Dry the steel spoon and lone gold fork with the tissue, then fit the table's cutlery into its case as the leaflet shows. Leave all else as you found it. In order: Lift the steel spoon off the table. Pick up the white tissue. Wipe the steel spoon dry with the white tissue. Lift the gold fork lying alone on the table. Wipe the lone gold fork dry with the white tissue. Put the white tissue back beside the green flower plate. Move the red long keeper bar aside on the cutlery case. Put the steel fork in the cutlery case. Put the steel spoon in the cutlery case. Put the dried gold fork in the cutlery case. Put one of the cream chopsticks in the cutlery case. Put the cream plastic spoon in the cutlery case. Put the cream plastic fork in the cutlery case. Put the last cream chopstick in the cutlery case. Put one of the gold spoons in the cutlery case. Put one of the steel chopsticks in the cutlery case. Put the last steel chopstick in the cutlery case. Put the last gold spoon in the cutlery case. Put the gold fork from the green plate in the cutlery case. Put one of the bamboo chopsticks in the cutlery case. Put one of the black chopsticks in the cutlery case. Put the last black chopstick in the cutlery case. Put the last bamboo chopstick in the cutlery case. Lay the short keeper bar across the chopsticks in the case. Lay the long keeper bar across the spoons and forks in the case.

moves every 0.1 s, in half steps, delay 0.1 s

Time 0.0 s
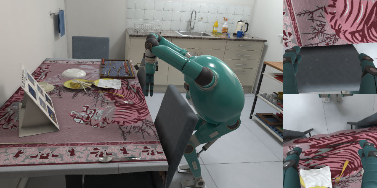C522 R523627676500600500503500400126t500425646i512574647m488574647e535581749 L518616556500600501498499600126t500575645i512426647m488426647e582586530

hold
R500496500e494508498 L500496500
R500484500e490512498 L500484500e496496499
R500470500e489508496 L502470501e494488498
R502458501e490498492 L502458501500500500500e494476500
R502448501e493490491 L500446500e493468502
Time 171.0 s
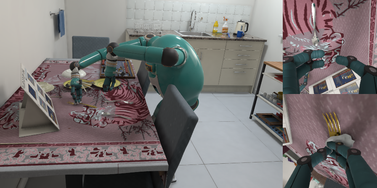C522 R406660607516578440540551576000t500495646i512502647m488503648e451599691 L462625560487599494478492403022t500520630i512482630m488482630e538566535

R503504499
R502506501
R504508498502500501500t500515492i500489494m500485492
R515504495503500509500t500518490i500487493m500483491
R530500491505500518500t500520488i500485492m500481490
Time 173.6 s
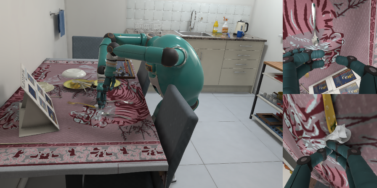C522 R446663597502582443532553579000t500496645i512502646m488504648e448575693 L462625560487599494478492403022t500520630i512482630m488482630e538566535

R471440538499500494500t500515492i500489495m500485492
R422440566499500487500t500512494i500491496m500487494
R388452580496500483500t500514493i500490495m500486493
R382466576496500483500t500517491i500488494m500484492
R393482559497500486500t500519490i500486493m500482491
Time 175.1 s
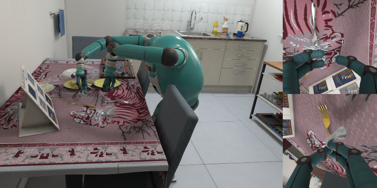C522 R412647619516578440541550576000t500495646i512503646m488504648e443587716 L462625560487599494478492403022t500520630i512482630m488482630e538566535

hold
hold
hold
hold
hold
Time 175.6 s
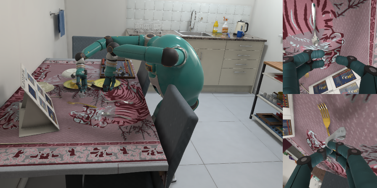C522 R412647619516578440541550576000t500495646i512503646m488504648e443587716 L462625560487599494478492403022t500520630i512482630m488482630e538566535

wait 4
R504510491501498506500
R507522478502498511500
R512534463505498518500
R512542455505498522500
R503540454504500517500t500514493i500489495m500486493
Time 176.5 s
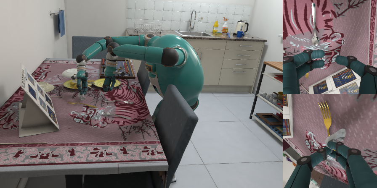C522 R414653614509581442535552578000t500495646i512503646m488504648e444587710 L462625560487599494478492403022t500520630i512482630m488482630e538566535

R495532461t500513494i500490496
R492522468501500503500
R493514478
R497506491
R499502497
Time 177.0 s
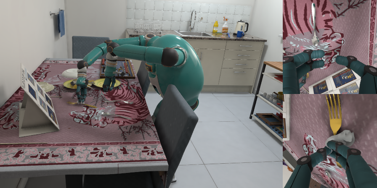C522 R412660605505582443531553579000t500495646i512502647m488504648e446592701 L462625560487599494478492403022t500520630i512482630m488482630e538566535

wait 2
R500500500
R500502500
R502506501
R503508499
R503508499
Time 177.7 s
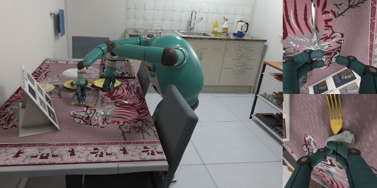C522 R412660605504582443531553579000t500495646i512502647m488504648e446593701 L462625560487599494478492403022t500520630i512482630m488482630e538566535

R514508497499500497500
R528508494500500493500t500514493i500490495
R536506492500500496500t500517491i500488494m500484492
R543506489500500500500t500519489i500486493m500482490
R544504491501500503500t500522487i500484491m500480489
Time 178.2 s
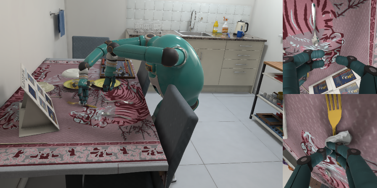C522 R417661604506582442533553578000t500495646i512502646m488504648e446592701 L462625560487599494478492403022t500520630i512482630m488482630e538566535

R544504491501500506500t500524485i500482490m500478487
R544504491t500526484i500481489m500476487
R544504488
R544502488t500524486i500483491m500478488
R544502488t500518490i500487493m500483491
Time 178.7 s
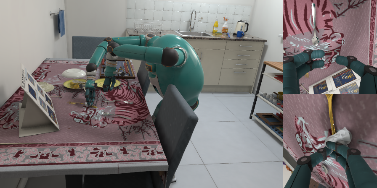C522 R428662601503582443531553579000t500495646i512502646m488503648e446586701 L462625560487599494478492403022t500520630i512482630m488482630e538566535

R543502489t500513494i500491496m500487494
R543504489
R543504489
R543502489500498500500
R537500491
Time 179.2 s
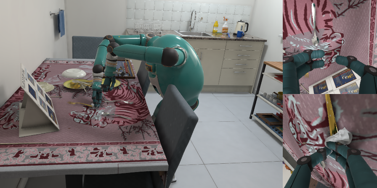C522 R441663598503582443531553579000t500495646i512502646m488503648e447580696 L462625560487599494478492403022t500520630i512482630m488482630e538566535

R528500494
R514500497
hold
hold
hold
R511480502
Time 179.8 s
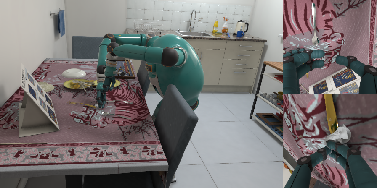C522 R445663597503582443531553579000t500495646i512502646m488503648e448578694 L462625560487599494478492403022t500520630i512482630m488482630e538566535

R512458510
R481440533
R443438558
R414444570t500515492i500490495m500486493
R405460569499500497500
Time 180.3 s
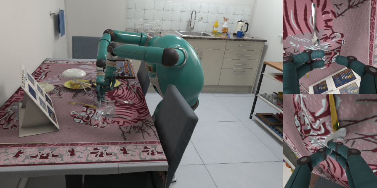C522 R442652604503582443531553579000t500495646i512502647m488503648e446571703 L462625560487599494478492403022t500520630i512482630m488482630e538566535

R411478557t500513493m500487493
R425490539
R446498525
R467502514i500491496
R484500506m500487494
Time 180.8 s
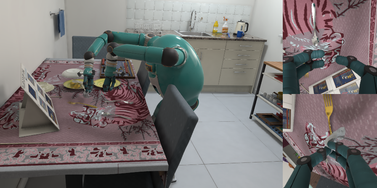C522 R420646617505582443531553579000t500495646i512502646m488503648e443578718 L462625560487599494478492403022t500520630i512482630m488482630e538566535

hold
hold
hold
hold
hold
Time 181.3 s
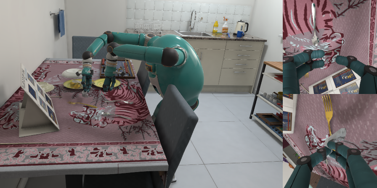C522 R419646618505582443531553579000t500495646i512502646m488503648e443578718 L462625560487599494478492403022t500520630i512482630m488482630e538566535

hold
hold
hold
hold
hold
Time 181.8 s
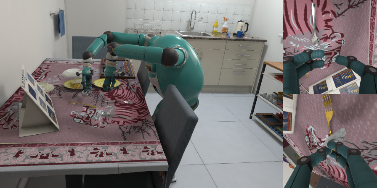C522 R419646618505582443531553579000t500495646i512502646m488503648e443578718 L462625560487599494478492403022t500520630i512482630m488482630e538566535

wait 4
R495514492
R493528481
R491544470
R489548462500502500500
R487546461t500515493i500490495m500486493
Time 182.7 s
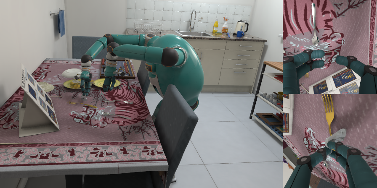C522 R417653613505582443531553579000t500495646i512502646m488503648e443582713 L462625560487599494478492403022t500520630i512482630m488482630e538566535

R486532462t500513494i500491496m500487494
R488520471
R491512480
R495508492t500513493
hold
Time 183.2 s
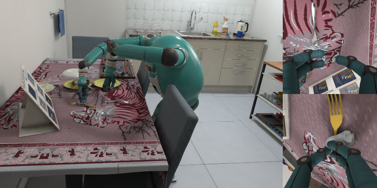C522 R414659605505582443532553578000t500495646i512502646m488503648e445591702 L462625560487599494478492403022t500520630i512482630m488482630e538566535

hold
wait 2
R501502498
R501506498
R503508499
R504508500
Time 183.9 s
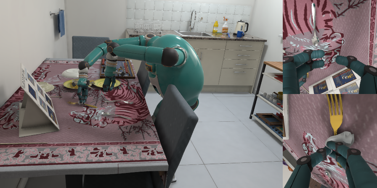C522 R415660605504582443532553578000t500495646i512502646m488503648e446592701 L462625560487599494478492403022t500520630i512482630m488482630e538566535

R511508498499500497500
R522508495498500492500
R532508492499500494500t500515493i500490495m500486493
R533508493502500501500t500517491i500488494m500484492
R536506492502500504500t500520489i500486493m500482491
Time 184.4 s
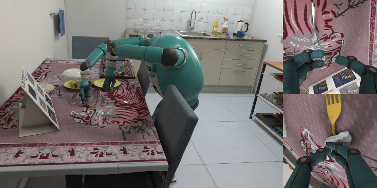C522 R419661604506581442533553578000t500495646i512502646m488503648e446592702 L462625560487599494478492403022t500520630i512482630m488482630e538566535

R539506492502500504500t500522487i500485491m500480489
R537504491t500524485i500483490m500479488
R534504491t500526483i500481489m500477486
R536504492499498497500t500524486i500483491m500479488
R536504492498498496500t500518490i500487493m500483491
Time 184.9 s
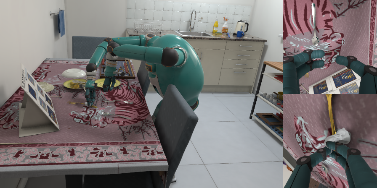C522 R429662601504582443532553578000t500495645i512501646m488503648e445587701 L462625560487599494478492403022t500520630i512482630m488482630e538566535

R534502491497500493500i500488494m500484492
R534502491498500492500t500513494i500492496m500488494
R533502490498500492500
R534502491498500492500
R534502491498500492500i500491496
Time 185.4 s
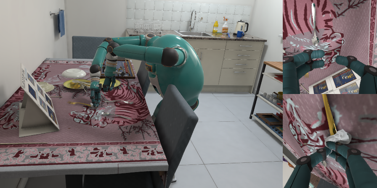C522 R438663599509580441535552578000t500495646i512502646m488503648e446587700 L462625560487599494478492403022t500520630i512482630m488482630e538566535

R532502492497500493500
R529500492
R523498494499500497500
R515498495
hold
